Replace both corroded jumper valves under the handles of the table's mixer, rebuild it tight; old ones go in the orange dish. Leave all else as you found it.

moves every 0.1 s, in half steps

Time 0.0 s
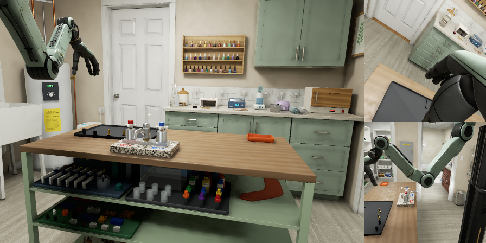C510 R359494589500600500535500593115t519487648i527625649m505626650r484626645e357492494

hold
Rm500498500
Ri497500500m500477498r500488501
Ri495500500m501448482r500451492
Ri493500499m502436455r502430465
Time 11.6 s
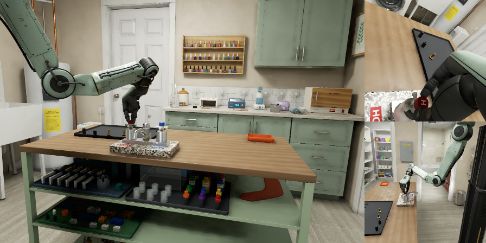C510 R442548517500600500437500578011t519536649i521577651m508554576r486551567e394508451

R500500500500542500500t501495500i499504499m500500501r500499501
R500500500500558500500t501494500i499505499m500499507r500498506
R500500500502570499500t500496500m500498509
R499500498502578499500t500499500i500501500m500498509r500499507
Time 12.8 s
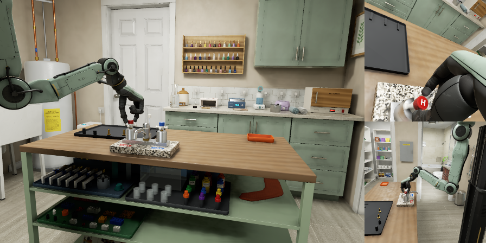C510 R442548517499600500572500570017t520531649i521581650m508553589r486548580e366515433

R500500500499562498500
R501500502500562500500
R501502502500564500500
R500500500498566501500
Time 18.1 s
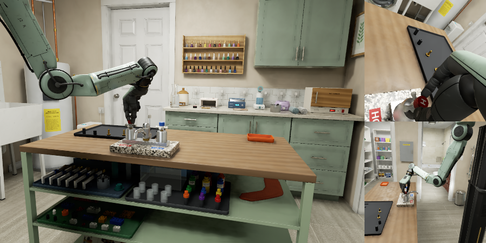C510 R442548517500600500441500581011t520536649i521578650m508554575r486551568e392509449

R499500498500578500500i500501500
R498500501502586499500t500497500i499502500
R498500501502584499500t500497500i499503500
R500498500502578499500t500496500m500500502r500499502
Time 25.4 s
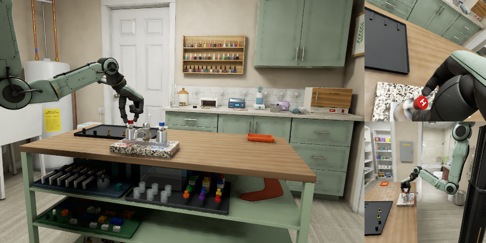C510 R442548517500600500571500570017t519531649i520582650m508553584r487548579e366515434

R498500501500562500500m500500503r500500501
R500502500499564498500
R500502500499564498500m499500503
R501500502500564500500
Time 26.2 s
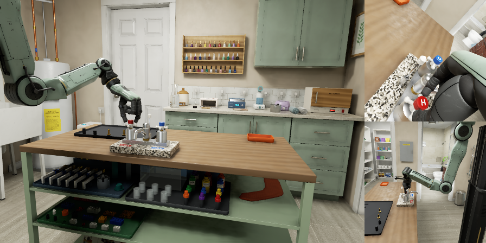C510 R442548517501600501598500481017t519531649i520582650m508553589r487548579e371513447

R498500501498556501500
R498500501498522501500
hold
R499500498499500503500
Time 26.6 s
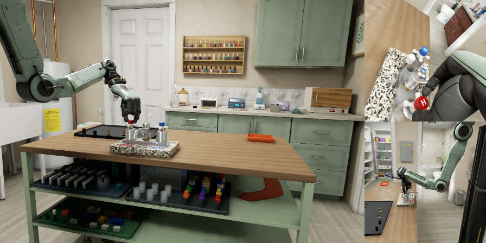C510 R441548517501600500587499450017t520531649i520582650m508553589r487548579e374512454

hold
Rt500501500i500499500
Rt500505500i500495500
hold
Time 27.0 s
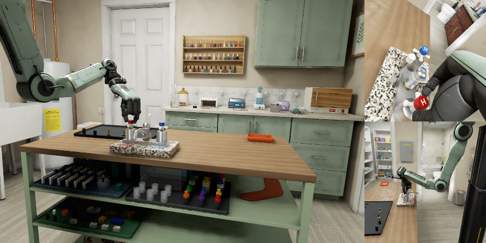C510 R441548517500600500587500450015t520533649i520580650m508553589r487548579e375511454

Rt500505500i501494500
Rt500504500i501494500
Rt500502499i500497499
Rt500506498i501493498m500500498r500500498
R500500500t501511496i502489496m500499496r500500496
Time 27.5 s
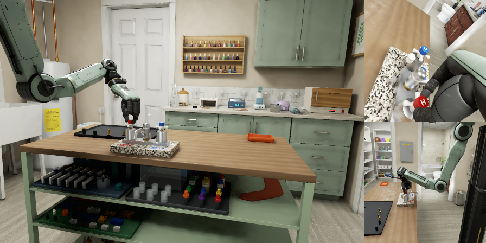C510 R441548517500600500587500450010t520536649i521576650m508553589r487548579e375511454

Rt501512496i502488496
R500498500500484500500t501512497i502488497m500500496r500500496
R501498502500464500500m500500496r500500497
R501498502502444499500m500500496r500500497
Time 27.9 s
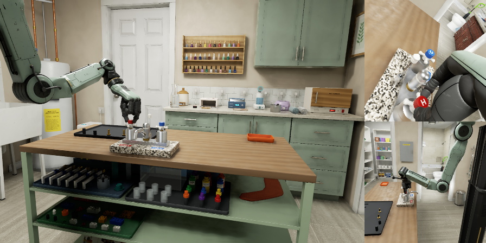C510 R442548517500600499594500467008t519537648i521575650m508553583r487548574e373512451

R500500500502426499500m500500496r500501497
R500498500502422499500
R500498500502426499500m500500496r500501497
R500498500502430499500
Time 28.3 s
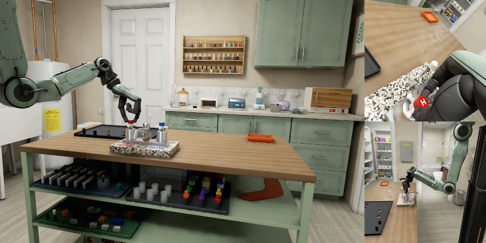C510 R442548517500600499599500516008t519537648i521575650m508553580r487550571e368515439

R500498500502434499500m500501497r500501497
R500498500502436499500
R498498501500438500500
R498498501500438500500t502512497m500501499r500501499
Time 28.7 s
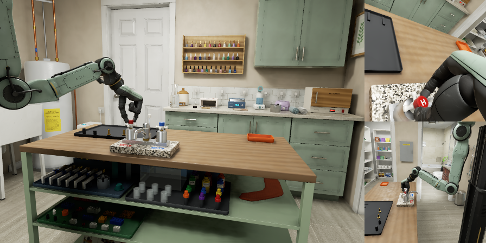C510 R442548517500600499575500566009t519537648i521576650m508554577r487551568e365515434

R500498500500438500500
R500498500501438502500
R498498501501438502500
R498498501500436500500
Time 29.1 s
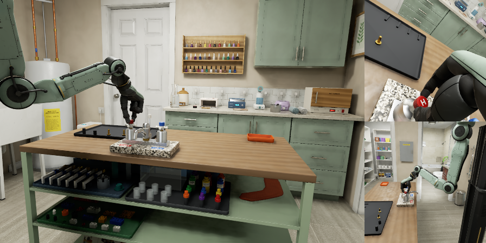C510 R442548517500600500542500591009t520537648i521575650m508554576r486551567e369515436

R500498500500430500500
R500498500500426500500
R497498499500422500500
R497498499498416501500
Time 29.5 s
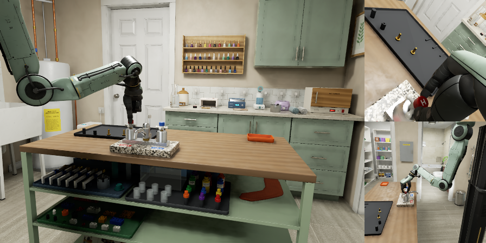C510 R442548517501600500480500598009t519537648i521576650m508554576r486551567e380513442

R500498500499412503500
R500498500499412503500
R499498498500432500500
R499498498500468500500
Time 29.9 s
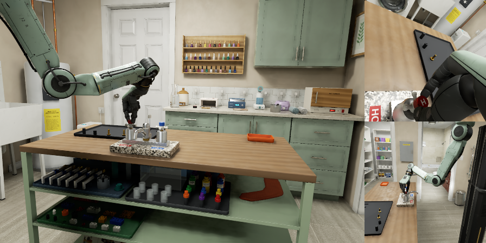C510 R442548517500600500433500574009t520537648i521576650m508554576r486551567e395507451

hold
hold
R499498498500504500500t502509498i501491497
R500498500500510500500t501503499i500497499
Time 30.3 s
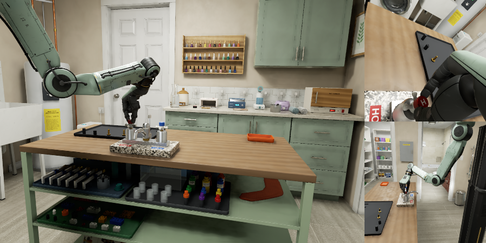C510 R442548517500600501431500573009t519537648i521576650m508554576r486551567e396507452

R499498498498524501500t501500500i500501500
R499498498500542500500t500499500
R500500500499562498500
R497500499499578498500t501499500i500501500
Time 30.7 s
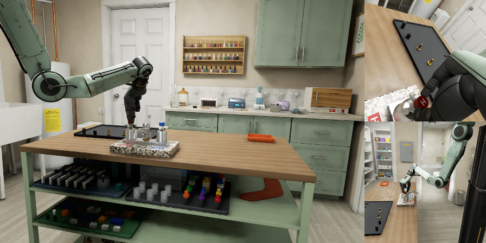C510 R442548517500600499463501593012t519535649i521578651m508554576r486551567e389510447

R497500499500586500500t501497500i500503500
R500500500502584499500t500495500i499504500
R500500500502578499500t500497500m500500501r500499501
R500500500502574499500m500499506r500498506
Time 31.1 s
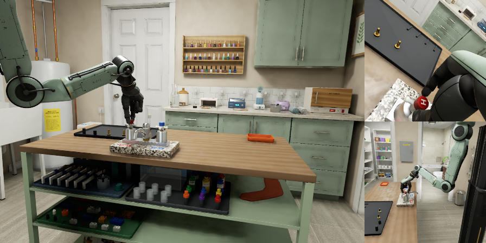C510 R442548517499600500524500597017t520531649i520582651m508554577r487551568e375514439

R500500500501570497500m500498509r500498509
R500500500499566498500m500497506r500498509
R500500500499564498500m500500503r500499506
R500500500499562498500m500500503
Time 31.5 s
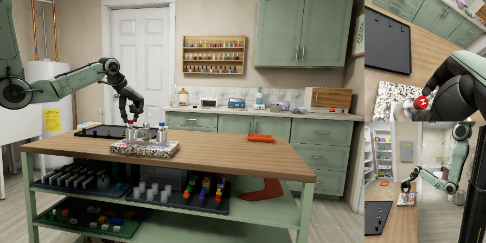C510 R442548517500600500567500574017t520531649i520582651m508552584r487548578e367515434

R499500503499562498500r500500502
R498500501500562500500i500499499
R500500500500562500500m499500503
R500502500500564500500
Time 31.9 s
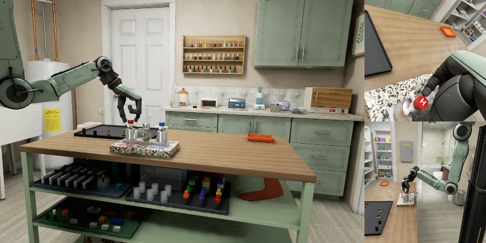C510 R442547517500600500591500541016t520531649i520581650m508552587r487548579e366515435

R501502502500566500500
R501500502500570500500m500501501
R498500501498574501500
R499500503498578501500
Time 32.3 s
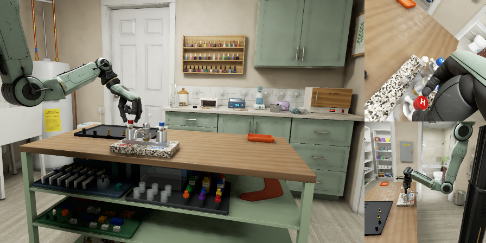C510 R442548517500600501598500481016t520531649i520581650m508552589r487548579e370514444

R501500502498582501500
R500500500498558501500
hold
R500500500498504501500
